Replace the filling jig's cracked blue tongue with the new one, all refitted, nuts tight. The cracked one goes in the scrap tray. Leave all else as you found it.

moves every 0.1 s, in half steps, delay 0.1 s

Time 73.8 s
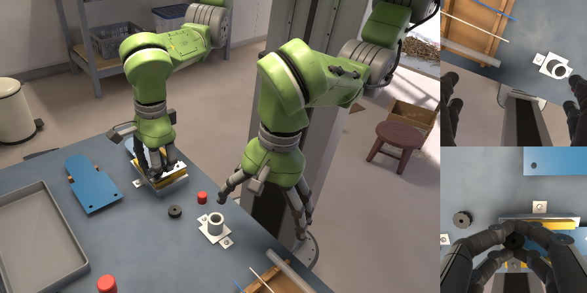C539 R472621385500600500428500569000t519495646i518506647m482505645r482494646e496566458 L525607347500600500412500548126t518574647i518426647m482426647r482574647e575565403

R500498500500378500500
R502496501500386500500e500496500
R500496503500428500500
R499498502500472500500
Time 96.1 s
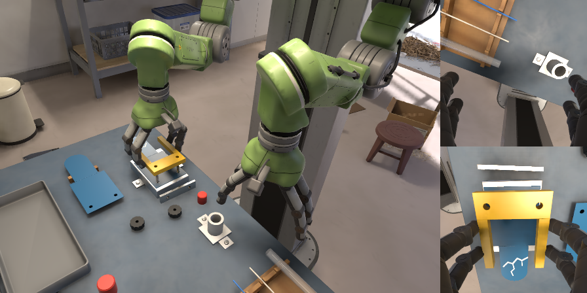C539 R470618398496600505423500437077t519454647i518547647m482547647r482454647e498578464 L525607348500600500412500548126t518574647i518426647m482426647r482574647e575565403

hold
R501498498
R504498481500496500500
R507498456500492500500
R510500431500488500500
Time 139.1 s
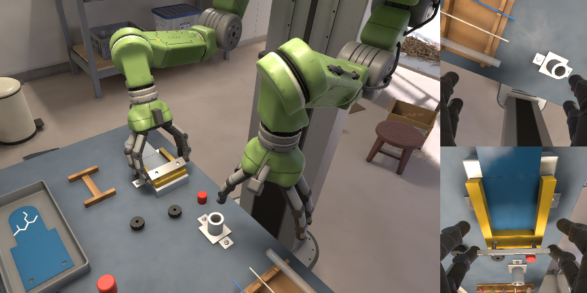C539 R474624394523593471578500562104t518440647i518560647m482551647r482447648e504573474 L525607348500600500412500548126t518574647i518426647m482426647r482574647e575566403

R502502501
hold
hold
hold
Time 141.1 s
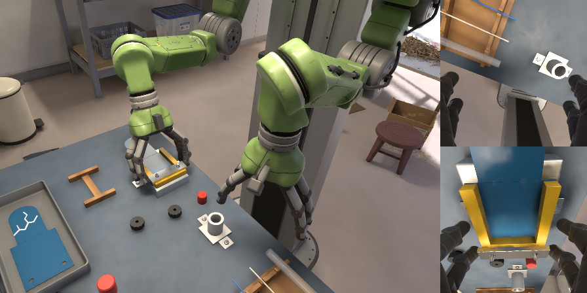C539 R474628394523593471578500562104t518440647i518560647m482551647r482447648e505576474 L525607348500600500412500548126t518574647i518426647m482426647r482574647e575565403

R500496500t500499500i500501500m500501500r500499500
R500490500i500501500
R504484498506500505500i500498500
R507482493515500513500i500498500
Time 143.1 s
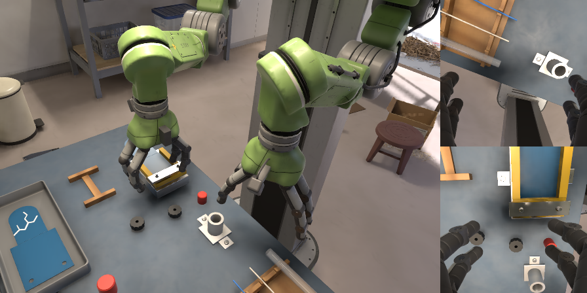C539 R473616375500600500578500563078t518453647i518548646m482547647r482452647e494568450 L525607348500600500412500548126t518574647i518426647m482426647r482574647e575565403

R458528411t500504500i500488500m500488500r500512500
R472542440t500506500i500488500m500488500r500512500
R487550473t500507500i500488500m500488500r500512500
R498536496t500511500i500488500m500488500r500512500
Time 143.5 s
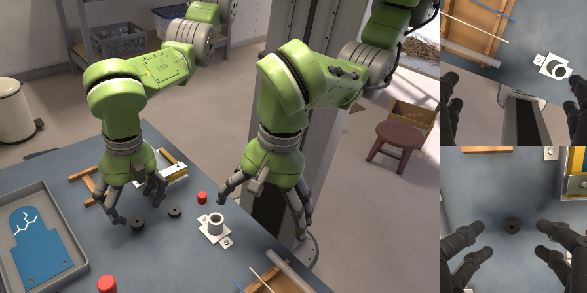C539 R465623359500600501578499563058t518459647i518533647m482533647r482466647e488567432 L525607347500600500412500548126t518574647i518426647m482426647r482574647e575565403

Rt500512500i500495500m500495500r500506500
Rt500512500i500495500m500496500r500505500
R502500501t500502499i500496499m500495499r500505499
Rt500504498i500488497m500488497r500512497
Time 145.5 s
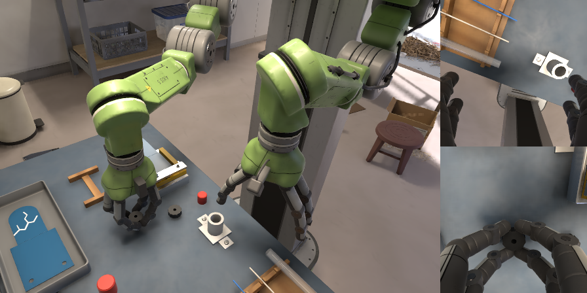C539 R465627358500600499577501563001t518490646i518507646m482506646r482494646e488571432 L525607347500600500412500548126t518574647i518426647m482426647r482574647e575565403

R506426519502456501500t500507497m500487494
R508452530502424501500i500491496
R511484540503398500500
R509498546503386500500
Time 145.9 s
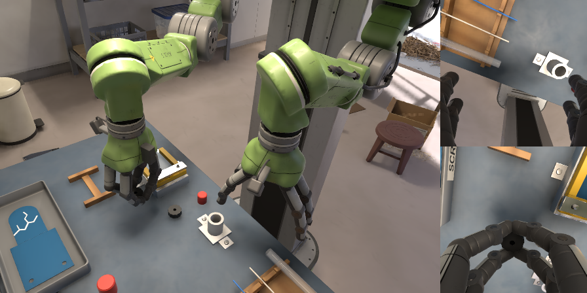C539 R466615363499600499546501589000t519494644i518503644m482506646r482494646e489565435 L525607347500600500412500548126t518574647i518426647m482426647r482574647e575565403

R509500546501382498500e511500540
R512500545500382500500e511516540 Le498500499
R513500544500382500500
R512500545502382501500
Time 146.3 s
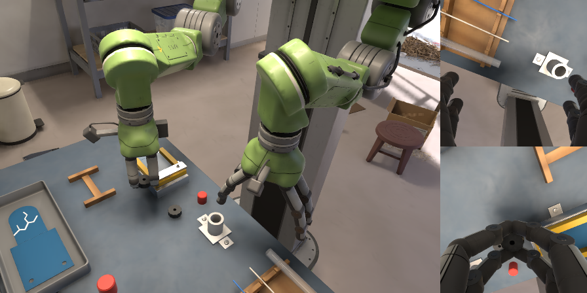C539 R469615372500600499463501593000t519494644i518503644m482506646r482494646e492565444 L525607347500600500412500548126t518574647i518426647m482426647r482574647e575565403

R510500544502382501500
R510500544502382501500
R511502543501388498500
R508514533501414498500
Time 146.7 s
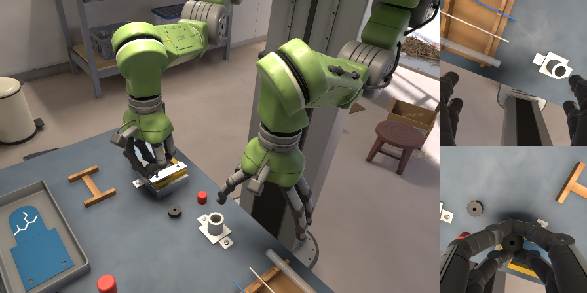C539 R471615381499600500406500533000t519494644i518503644m482506646r482494646e495563453 L525607347500600500412500548126t518574647i518426647m482426647r482574647e575565403

R505524521500444500500
R503520510502472501500
R502508504
hold
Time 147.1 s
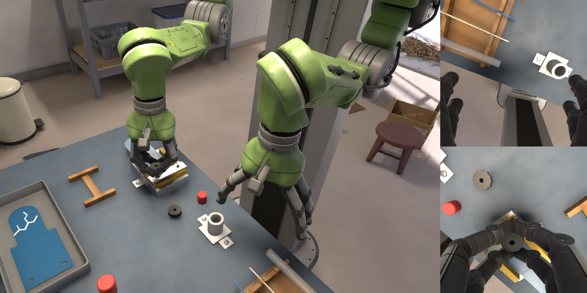C539 R472619385500600500400500497000t519494644i518503644m482506646r482494646e496564457 L525607348500600500412500548126t518574647i518426647m482426647r482574647e575565403

hold
R500500503
R499502502
R499504502498500499500
R499506502
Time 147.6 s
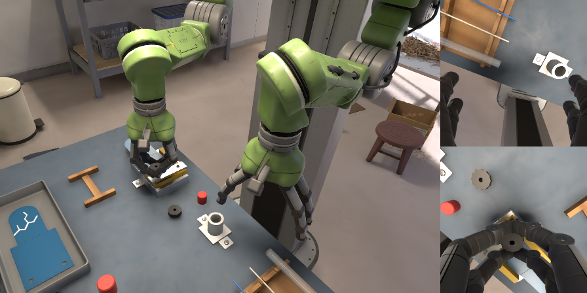C539 R471620385500600500400500498000t519494644i518503644m482506646r482494646e496564457 L525607348500600500412500548126t518574647i518426647m482426647r482574647e575565403

R500506503
R502506501
R502506501
R502506501
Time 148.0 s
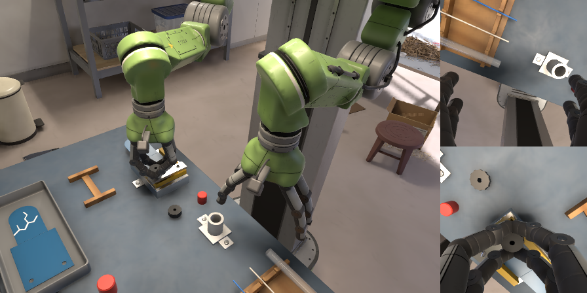C539 R471621385500600500400500498000t519494644i518503644m482506646r482495646e496565458 L525607348500600500412500548126t518574647i518426647m482426647r482574647e575565403

R502506501
R502506501500508500500r500513494
R500506503500548500500
R500506503500592500500
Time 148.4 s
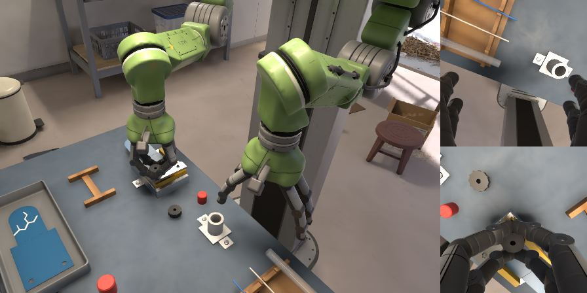C539 R471621385500600499400500504000t519494644i518503644m482504645r482498645e496565457 L525607348500600500412500548126t518574647i518426647m482426647r482574647e575565403

R500506503501614498500
R502506504501620498500
R502506501500620500500
R502506501500620500500
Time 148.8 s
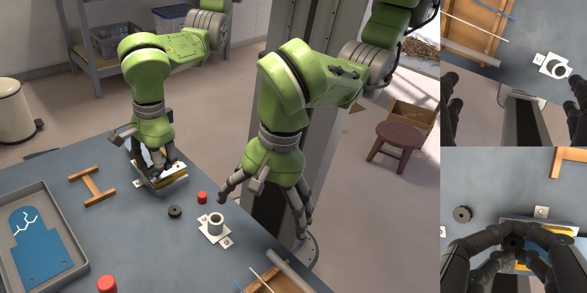C539 R471621385500600499434501575000t519494644i518503644m482504645r482498644e496569457 L525607348500600500412500548126t518574647i518426647m482426647r482574647e575565403

R500506503500620500500
R500506503501620498500
R500506503501620498500
R500506503501622498500
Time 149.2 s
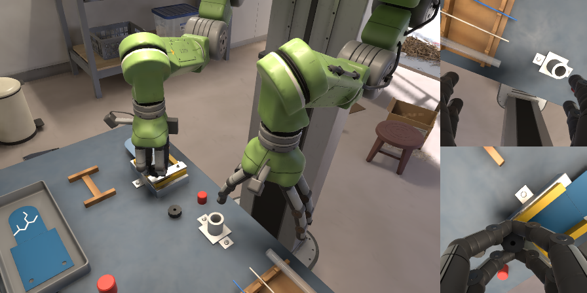C539 R471621384500600499513501599000t519494644i518503644m482504645r482498644e496574456 L525607348500600500412500548126t518574647i518426647m482426647r482574647e575565403

R500506503502620501500
R500506503502620501500
R502506504501620498500
R502506504501620498500
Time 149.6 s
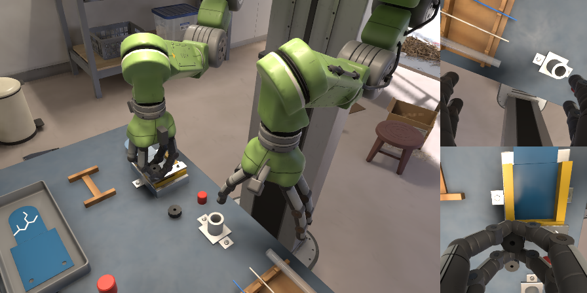C539 R471621385500600499584501554000t519494644i518502644m482504645r482498644e495578455 L525607348500600500412500548126t518574647i518426647m482426647r482574647e575565403

R500506503500622500500
R499504502500620500500e500512497
R497500500500620500500e498502499
R497500500500620500500e498500499
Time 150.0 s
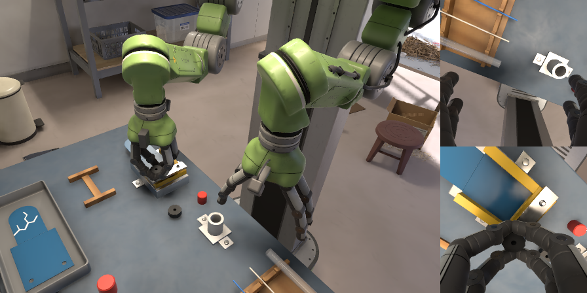C539 R472622385500600500596500471000t519494644i518503644m482505646r482499644e495582455 L525607347500600500412500548126t518574647i518426647m482426647r482574647e575565403

R499500502500620500500e500502500
R499500502500620500500e500500500
R497500500500622500500e500500500
R499500502500620500500e500500500
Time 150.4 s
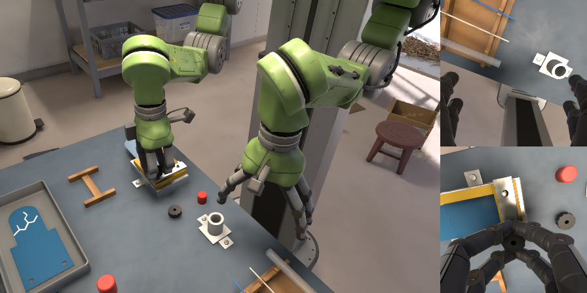C539 R472622385500600500530500404000t519494644i518502644m482505646r482499644e495582455 L525607347500600500412500548126t518574647i518426647m482426647r482574647e575565403

R499500502500620500500e500500500
R499500502498620499500e500500500
R499500502498620499500
R499500502500620500500
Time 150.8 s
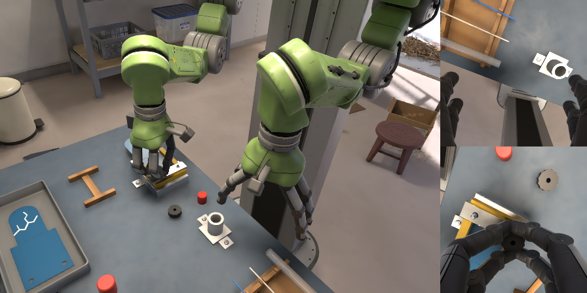C539 R472622385500600500455500411000t519494644i518502644m482505646r482499644e495582454 L525607347500600500412500548126t518574647i518426647m482426647r482574647e575565403

R499500502500620500500
R499500502500610500500
R499500502500570500500
hold
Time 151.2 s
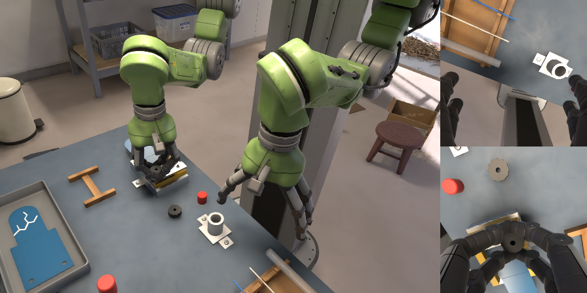C539 R472622385500600500404500471000t519493644i518502644m482504645r482499644e495586453 L525607347500600500412500548126t518574647i518426647m482426647r482574647e575565403

R500500500500504500500
hold
Ri500496498m500492496r500507497
Rt500501500i500499500m500497499r500502499
R499500502499490502500t500499500i500501500m500501500r500499500
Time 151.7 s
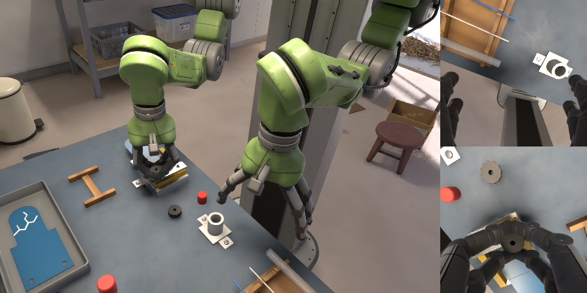C539 R472622385500600500403500476000t519493645i518502644m482504645r482498645e494586453 L525607348500600500412500548126t518574647i518426647m482426647r482574647e575565403

R500500500499448502500t500499500i500501500m500502500r500499500
R502500501500404500500t500498500i500502500m500502500r500499500
R502498501500382500500t500497500i500503500m500503500r500498500
R502498501500378500500t500493500i500507500m500509500r500493500
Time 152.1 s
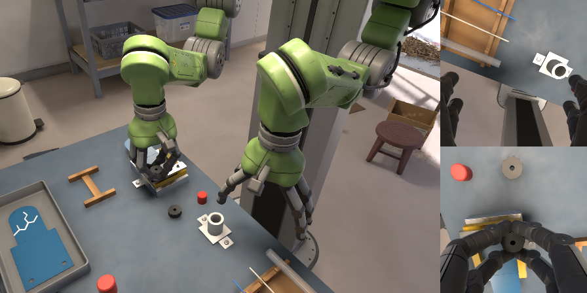C539 R472622385500600500424500435000t519491645i518505645m482506645r482495645e495585454 L525607348500600500412500548126t518574647i518426647m482426647r482574647e575565403

R502500501500378500500t499492501i500509501m500510501r500490500
R502500501500376500500t499491501i500510501m500510501r500489500
R500498503500376500500t499497502i500507502m500505501r500492501
R500498503500378500500t500501501i500502501m500501500r500498501
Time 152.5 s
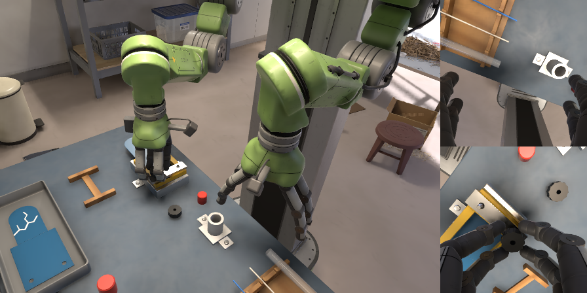C539 R472622385500600500514500401019t518482646i518516646m482517646r482483646e495580455 L525607347500600500412500548126t518574647i518426647m482426647r482574647e575565403

R502498501500380500500m500499500r500501501
R502498501500378500500t500502500
R502498501500378500500r500502500
R502498501499378502500r500501500
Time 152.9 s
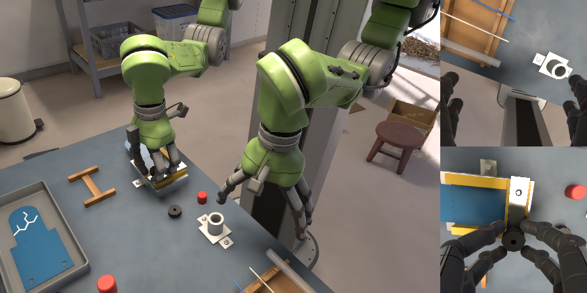C539 R472622385500600500580500439016t518484646i518516646m482516646r482484647e495577456 L525607347500600500412500548126t518574647i518426647m482426647r482574647e575565403

R502498501499378502500
R500498503500378500500
R500498503500378500500
R500498503500378500500
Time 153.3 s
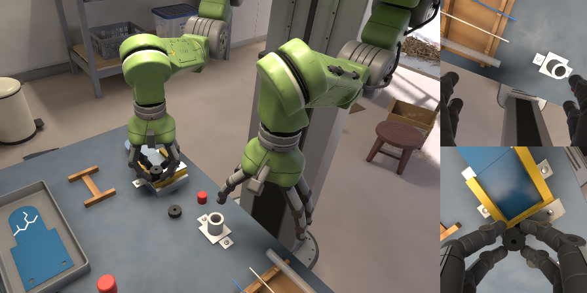C539 R472621385500600500597500524015t518484647i518516646m482516646r482484647e496573456 L525607348500600500412500548126t518574647i518426647m482426647r482574647e575565403

R502498501500380500500
R502498501499380502500e502492501
R500500503499378502500e500502503
R500498503500378500500
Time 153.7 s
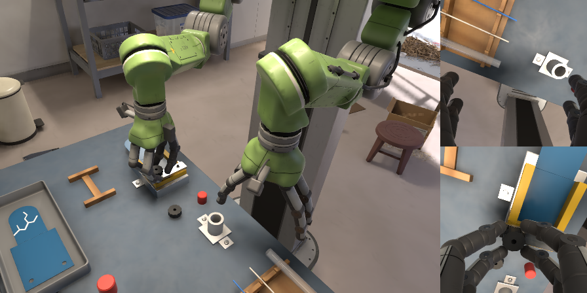C539 R472621385500600500543500590015t518484647i518516646m482516646r482484647e496570457 L525607347500600500412500548126t518574647i518426647m482426647r482574647e575565403

R500498500500378500500
R500498500500378500500
R500498503500378500500
R500498503500378500500
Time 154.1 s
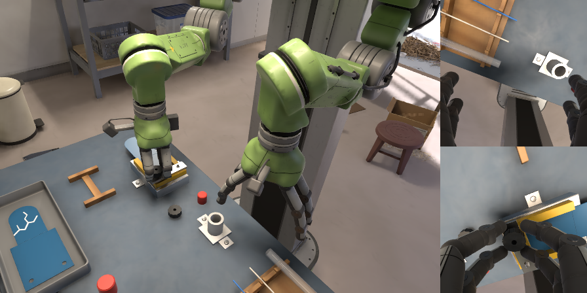C539 R472621385500600500457500590015t518484647i518516646m482516646r482484647e496568457 L525607348500600500412500548126t518574647i518426647m482426647r482574647e575565403

R502498501500378500500
R502498501499376502500
R502498501498378499500
R500500503500386500500
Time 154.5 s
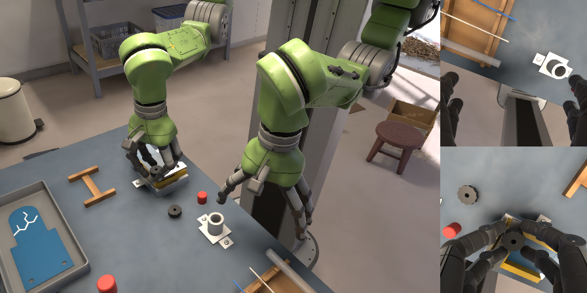C539 R472621385500600500403500523015t518484647i518516646m482516646r482484647e496564458 L525607347500600500412500548126t518574647i518426647m482426647r482574647e575565403

R500500503500428500500
R502500501500472500500
hold
hold
